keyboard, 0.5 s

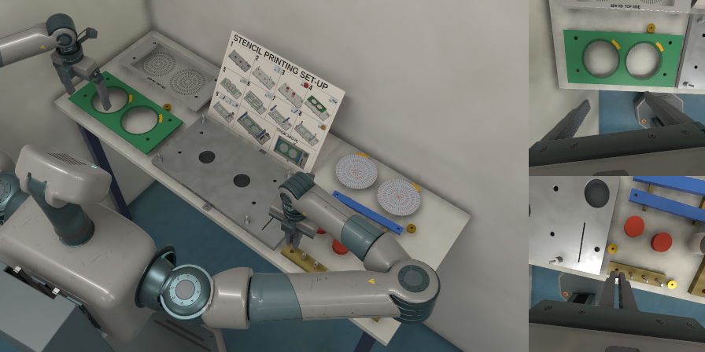R 81 1264 646, 0 100 0, 84 0 -54, 9. L -538 1179 1096, 0 100 0, 89 0 -46, 128. Base. Camera 1339, 0 83 56, 100 0 0

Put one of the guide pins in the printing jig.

R> a54 r26 w82 q1 x8
